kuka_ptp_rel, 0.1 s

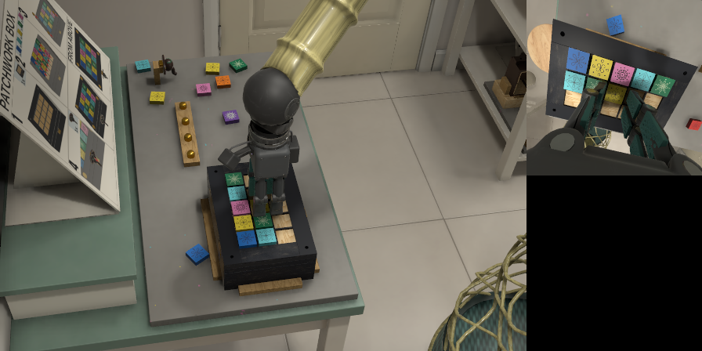R joints 134 0 47 92 -38 -59 40, 706 152 922, 0 0 -100, 32 -95 0, 37. Torso joints 486. Camera 612 1012 1916, 8 -67 -74, -99 -15 3

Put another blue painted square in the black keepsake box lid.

PTP_REL {A1 0.15, A2 1.14, A3 0.32, A4 0.43, A5 -0.56, A6 -0.61, A7 -2.58}
GRIP(43.7)
